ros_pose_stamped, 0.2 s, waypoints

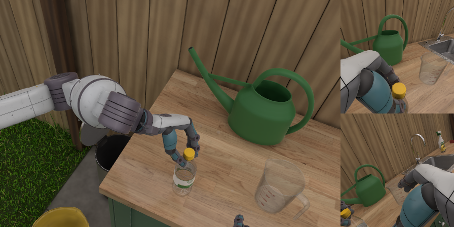R 790 -286 1140, 26 80 -54, 96 -20 17, 119, tips 21 -14 152, 30 130 154, 6 130 155. L 831 -63 1104, 28 -48 -83, -87 -49 -1, 23, tips 21 -34 153, 30 -76 155, 5 -79 154. Camera 535 -507 1910, 29 57 -77, 93 -36 9
right_pose: {position: {x: 0.7902, y: -0.2860, z: 1.1401}, orientation: {x: -0.656, y: -0.585, z: -0.413, w: 0.239}}
right_gripper: {position: 0.1190}
right_thumb: {thumb_x: 0.0213, thumb_y: -0.0136, thumb_z: 0.1519}
right_index: {index_x: 0.0300, index_y: 0.1296, index_z: 0.1536}
right_middle: {middle_x: 0.0057, middle_y: 0.1302, middle_z: 0.1545}
left_pose: {position: {x: 0.8311, y: -0.0629, z: 1.1042}, orientation: {x: 0.823, y: -0.486, z: 0.256, w: 0.143}}
left_gripper: {position: 0.0230}
left_thumb: {thumb_x: 0.0212, thumb_y: -0.0339, thumb_z: 0.1533}
left_index: {index_x: 0.0297, index_y: -0.0759, index_z: 0.1550}
left_middle: {middle_x: 0.0054, middle_y: -0.0786, middle_z: 0.1544}

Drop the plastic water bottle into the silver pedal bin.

left_pose: {position: {x: 0.8311, y: -0.0629, z: 1.1102}, orientation: {x: 0.822, y: -0.487, z: 0.259, w: 0.140}}
left_gripper: {position: 0.0080}
left_thumb: {thumb_x: 0.0222, thumb_y: -0.0439, thumb_z: 0.1515}
left_index: {index_x: 0.0296, index_y: -0.0692, index_z: 0.1532}
left_middle: {middle_x: 0.0064, middle_y: -0.0754, middle_z: 0.1536}
